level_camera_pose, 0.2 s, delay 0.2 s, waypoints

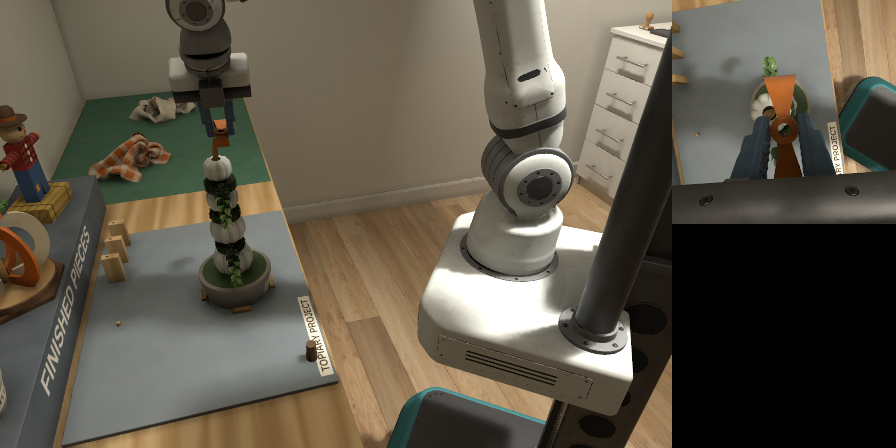R -194 309 757, -7 93 35, 98 0 19, 22. Base. Camera 668, -1 55 83, 100 2 0
R452577439493593535598500519022 B500500500

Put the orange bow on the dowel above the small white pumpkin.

R447577441492594534597500525018
